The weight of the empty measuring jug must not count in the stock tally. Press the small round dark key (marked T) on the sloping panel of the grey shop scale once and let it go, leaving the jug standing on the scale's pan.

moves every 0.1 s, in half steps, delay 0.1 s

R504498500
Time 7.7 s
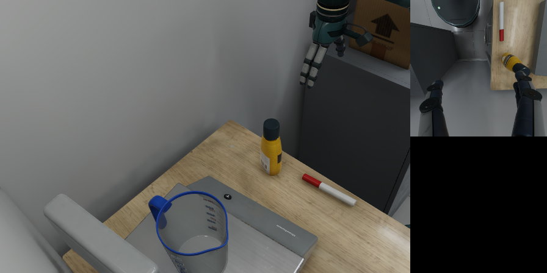C547 R548640423500600500428500430106t500437622i510562623m490562623e598611414

Rt500506503i500497501m500497501
Rt500527508i500483506m500483506
Rt500556507i500464509m500464509
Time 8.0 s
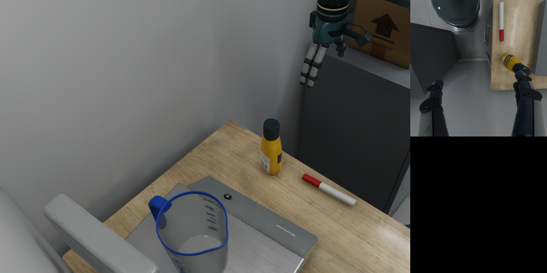C547 R548639423500600500428500430106t500437623i510562623m490562623e598611414

Rt500577494i500454507m500454507
Rt500576479i500457502m500457502
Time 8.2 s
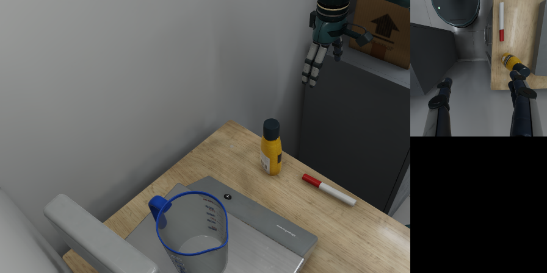C547 R548639423500600500428500430077t500459630i510550628m490550628e598611414

Rt500551478i500472499m500472499
Rt500521488i500491499m500491499
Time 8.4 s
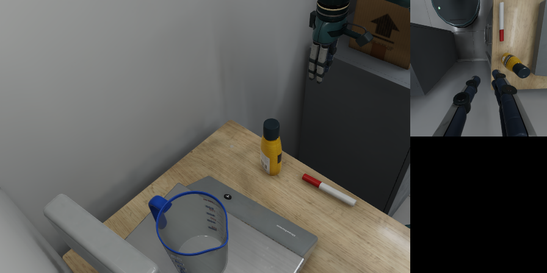C547 R548640423500600500428500430019t500496629i510529632m490529632e598611414

Rt500508494i500493499m500493499
Rt500504497i500487492m500487492
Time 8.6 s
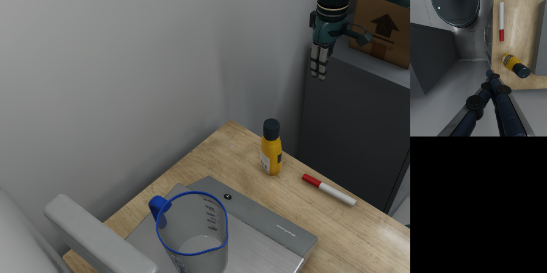C547 R548639423500600500428500430000t500518620i510519632m490519632e598611414

Rt500493501i500483477m500483477
Rt500485501i500490464m500490464
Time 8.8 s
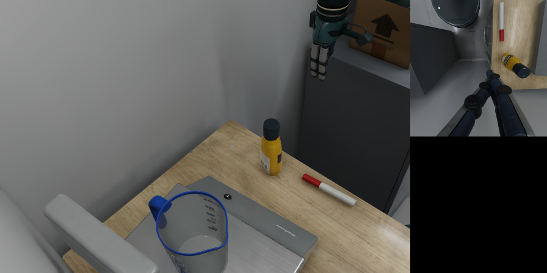C547 R548639423500600500428500430000t500518621i510519632m490519632e598611414

Ri500496467m500496467
Rt500487502i500501477m500501477
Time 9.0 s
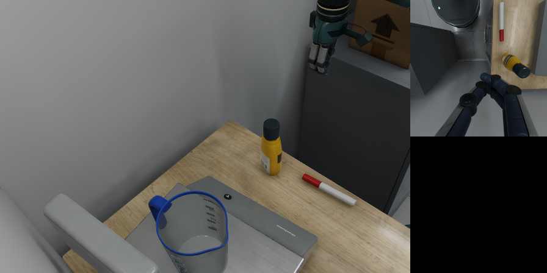C547 R548639423500600500428500430000t500516621i510509623m490509623e598611414

Rt500484507i500501485m500501485
Rt500484510
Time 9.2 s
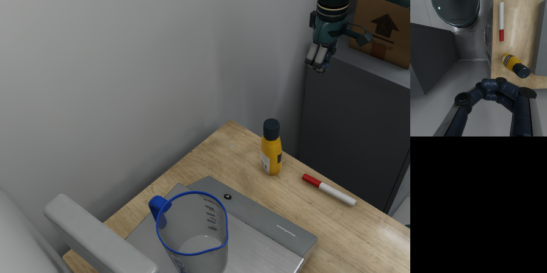C547 R548639423500600500428500430000t500521609i510511604m490511604e598611414

Ri500499489m500499489
R497508488499498503500
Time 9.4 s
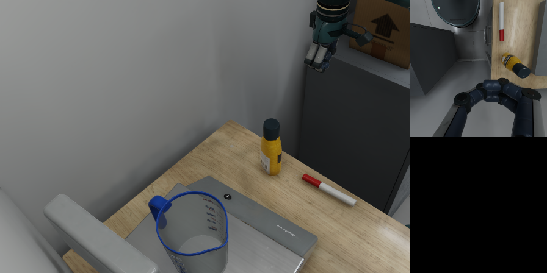C547 R548639423500600500428500430000t500522606i510512603m490512603e598611414

R489522469498498508500t500482514
R478530446496496514500t500481515i500498491m500498491
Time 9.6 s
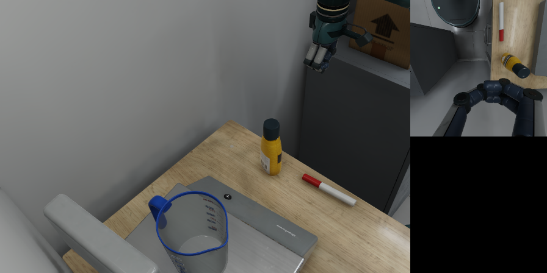C547 R548640423500600500428500430000t500523605i510513601m490513601e599610414

R466530430494494517500
R454524420494492517500
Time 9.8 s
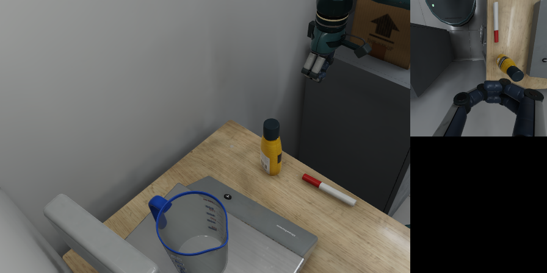C547 R546643419497600499429497430000t500523604i510513601m490513601e601609412

R445518421494494517500t500481515
R438510425492494518500i500498491m500498491
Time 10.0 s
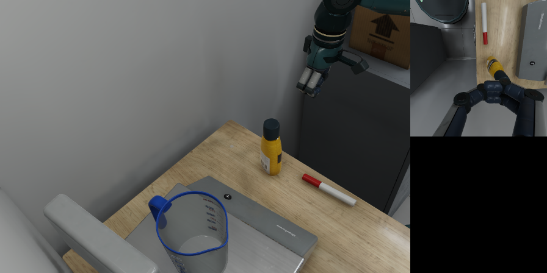C547 R540647408489599496432490427000t500523603i510513600m490513600e601609409

R434504430492494518500
R430506435492494518500t500480516i500499492m500499492
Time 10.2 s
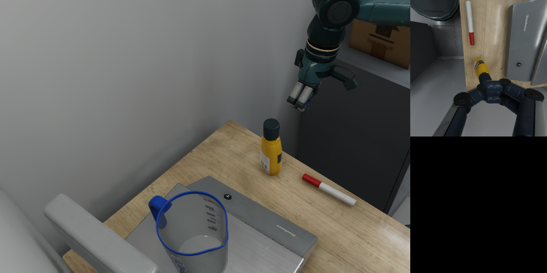C547 R533648400484598494434484426000t500523603i510513600m490513600e598610405

R425512439495494519500i500499492m500499492
R423524447495494519500
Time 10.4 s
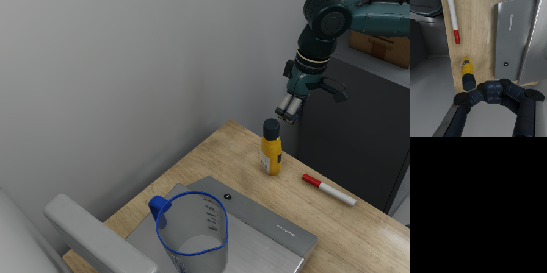C547 R525649393478597491437478425000t500523603i510514600m490514600e593613402

R423536455494494517500i500499492m500499492
R428550463495494515500i500500492m500500492
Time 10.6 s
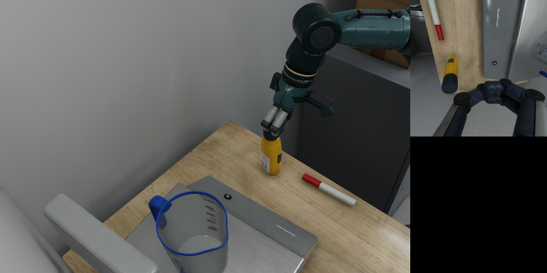C547 R519650388473596489439475425000t500523602i510514600m490514600e587616399

R434564474496494516500
R444570484496494516500i500500493
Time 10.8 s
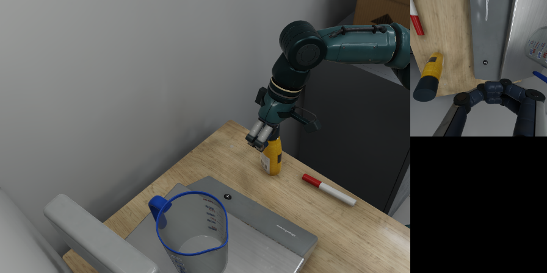C547 R508656382468594486443469424000t500523602i510514599m490514599e582620397

R456570491496496514500t500488507i500499497m500499497
R466562494496498509500t500493505i500498498m500498499
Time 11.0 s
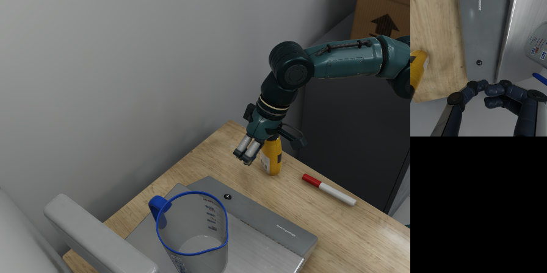C547 R502664380463591484447465423000t500506617i510514592m490514592e580623397

R478552499498498508500t500495504
R488532500i500498500m500498499
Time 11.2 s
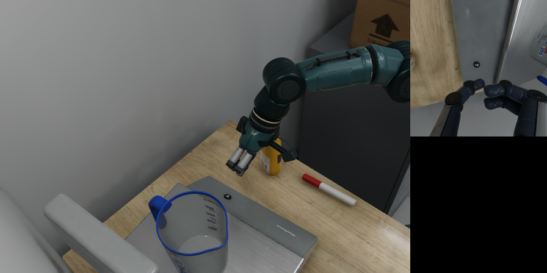C547 R498670380461590483448463423000t500502619i510513591m490513591e578626397

R498512501i500498500m500498500
hold
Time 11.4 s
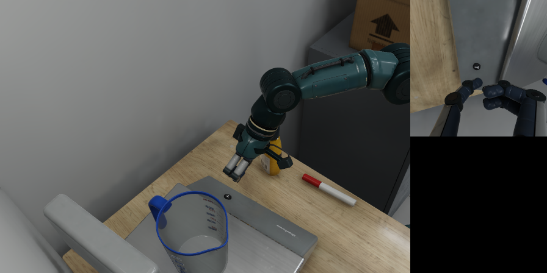C547 R496675379459589482450461423000t500499622i510512590m490512591e577627397

Rt500501500
Ri500499500m500499500
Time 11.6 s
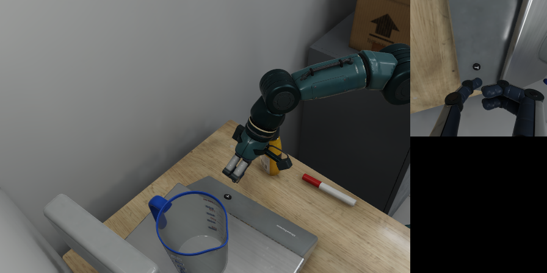C547 R495676379458589482450461423000t500498623i510511591m490511591e577627397

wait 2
R507498500t500501500i500499500m500499500
hold
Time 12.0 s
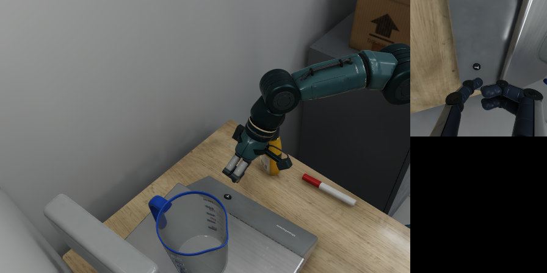C547 R495676379458589482450461423000t500499623i510510591m490510591e577627397

hold
R504496500
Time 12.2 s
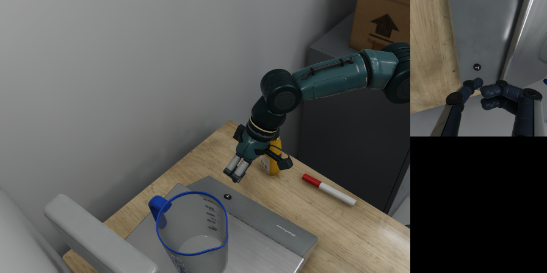C547 R496676379458589482450461423000t500500623i510509590m490509591e577627397

hold
R503502501
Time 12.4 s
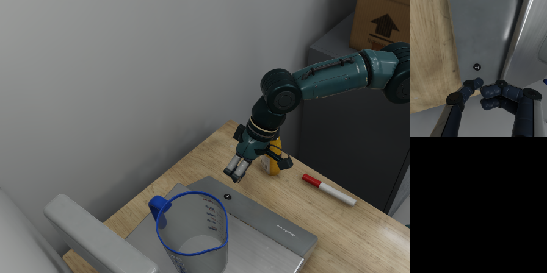C547 R496675379458589482450461423000t500500623i510509590m490509591e577627397

R497520499
R491538496
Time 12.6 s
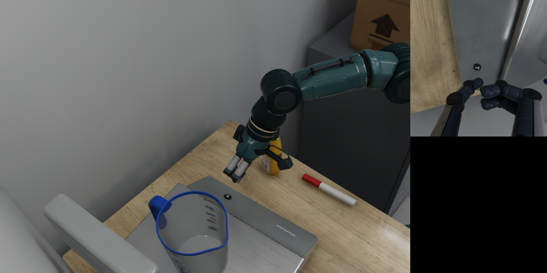C547 R496676380458589482450461423000t500500623i510509590m490509591e577627397

R490544494
R490538494
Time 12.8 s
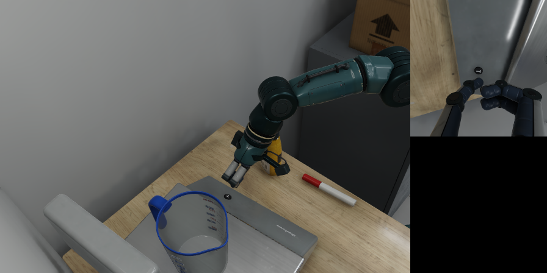C547 R494681379458589482450461423000t500500623i510509590m490509591e576629397

R494526494
R497514495
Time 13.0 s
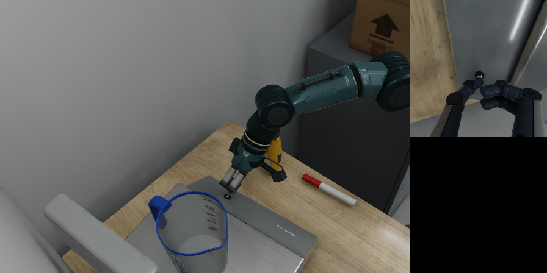C547 R493685378458589482450461423000t500500623i510509590m490509591e574631397

R500508496
R501506497
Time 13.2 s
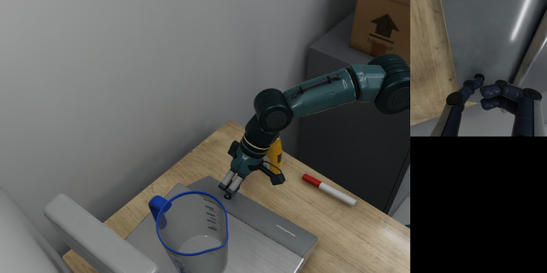C547 R492686378458589482450461423000t500500623i510509590m490509591e574632396

hold
R502502496
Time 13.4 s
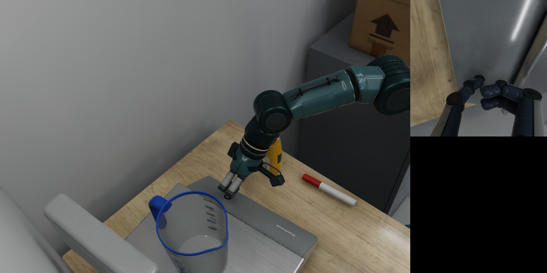C547 R492687378458589482450461423000t500501622i510509590m490509591e573632396

Rt500499500
R503500498
hold
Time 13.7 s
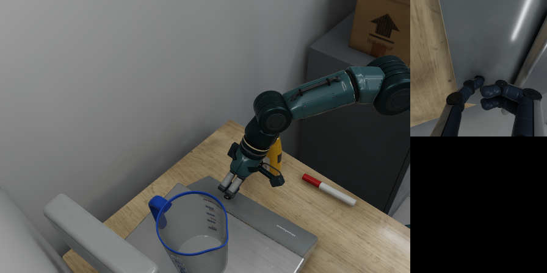C547 R492687378458589482450461423000t500500622i510509590m490509591e573633396

hold
R510482506
R518462511
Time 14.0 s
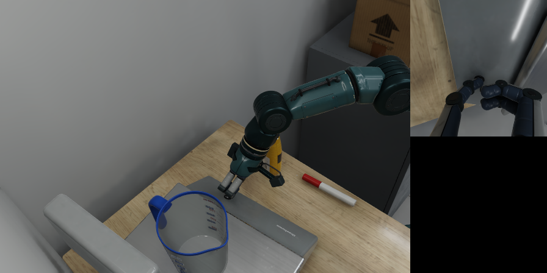C547 R492687378458589482450461423000t500500622i510509590m490509591e573633396

R528434516
R535412517
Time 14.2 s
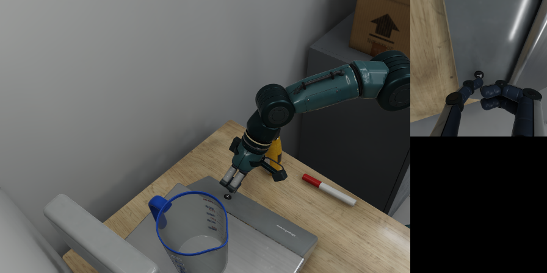C547 R494682379458589482450461423000t500500622i510509590m490509591e575630397

R533398513
R524394509
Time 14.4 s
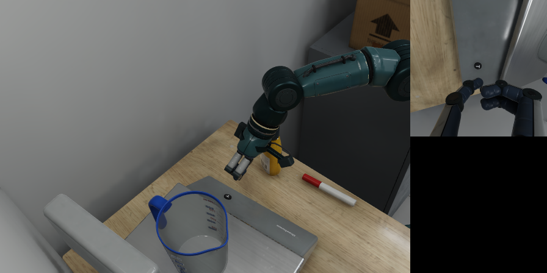C547 R496674380458589482450460423000t500500622i510509590m490509591e578626398

R515404505
R508422502
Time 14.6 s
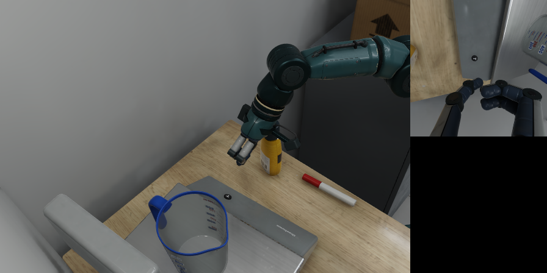C547 R499661381458589482450460423000t500500622i510509590m490509591e580623398

R507456500
hold
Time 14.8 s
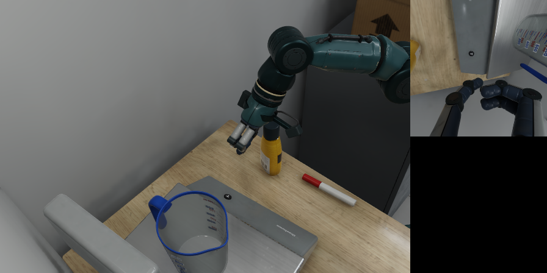C547 R499654382458589482450460423000t500500622i510509590m490509591e577625396

R505498501
hold
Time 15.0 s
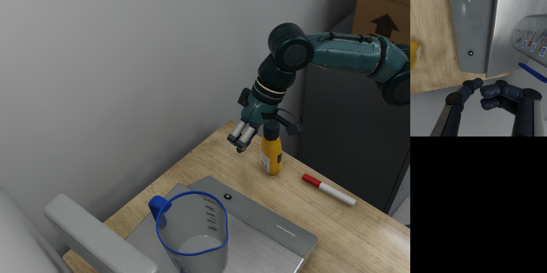C547 R500653382458589482450461423000t500500622i510509590m490509591e576626395

hold
hold
hold
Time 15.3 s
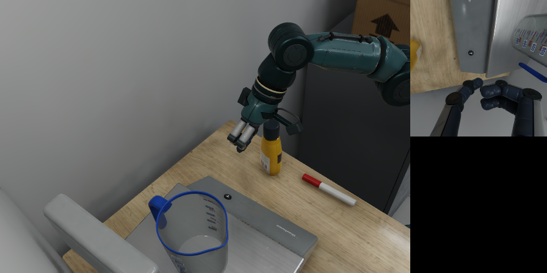C547 R499653382458589482450461423000t500500622i510509590m490509591e576626395

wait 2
R506500499
hold
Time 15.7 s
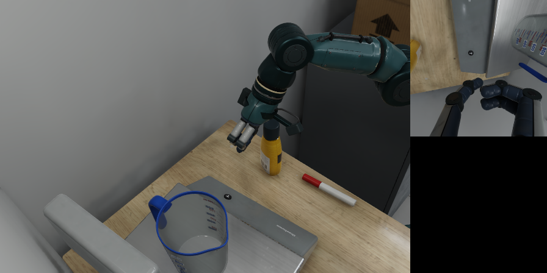C547 R499653382458589482450461423000t500500622i510509590m490509591e576626395

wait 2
Rt500497502i500501504m500501504
Rt500482505i500508518m500508518
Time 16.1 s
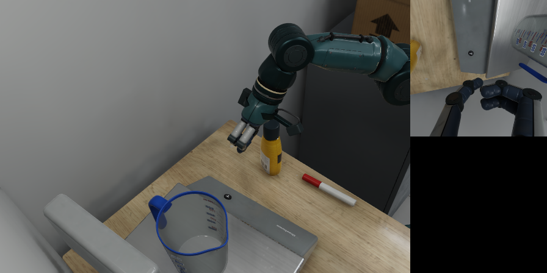C547 R500653381458589482450461423000t500500622i510509591m490509591e576626395

Rt500460506i500528532m500528532
Rt500447501i500543529m500543529
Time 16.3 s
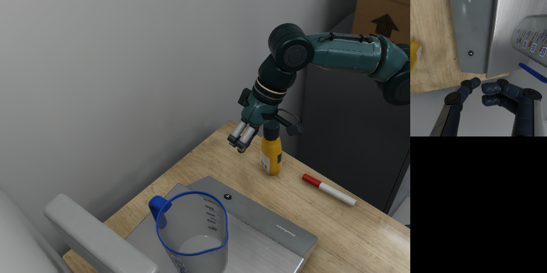C547 R500653381458589482450461423007t500492626i510512601m490512601e576626395

Rt500457497i500546515m500546515
Rt500469493i500531503
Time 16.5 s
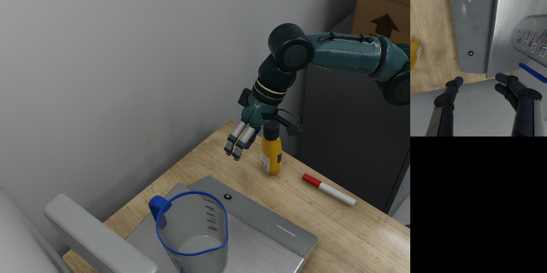C547 R500653381458589482450461423050t500467629i510531620m490532621e576626395

Ri500515499
Ri500505499
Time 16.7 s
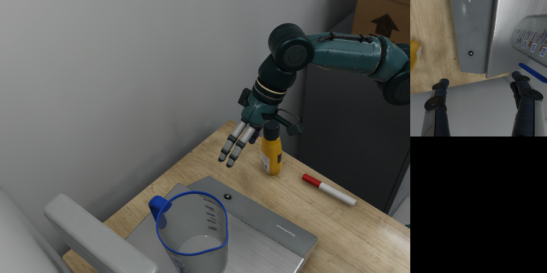C547 R500653381458589482450461423099t500445625i510557624m490557624e576626395

hold
hold
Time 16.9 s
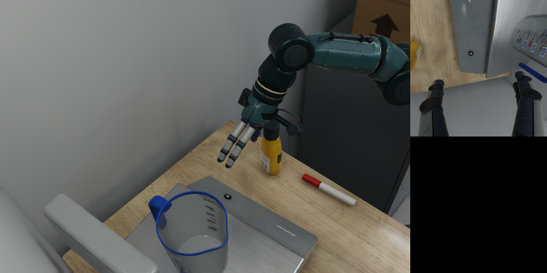C547 R500653381458589482450461423106t500437623i510562623m490562623e576626395

hold
hold
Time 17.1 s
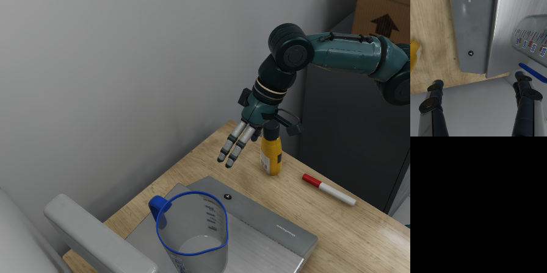C547 R500653381458589482450461423106t500436622i510562623m490562623e576626395

hold
hold
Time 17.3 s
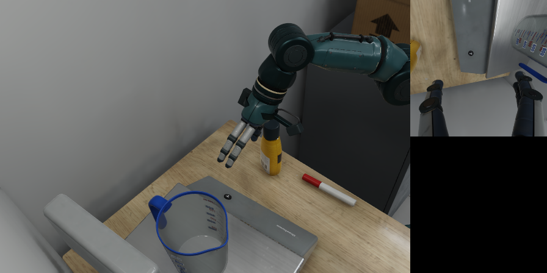C547 R500653381458589482450461423106t500436622i510562623m490562623e576626395

hold
hold
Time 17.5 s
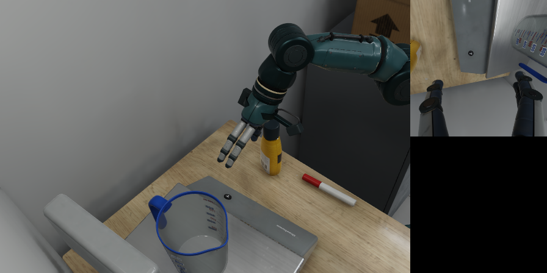C547 R500653381458589482450461423106t500436622i510562623m490562623e576626395

done
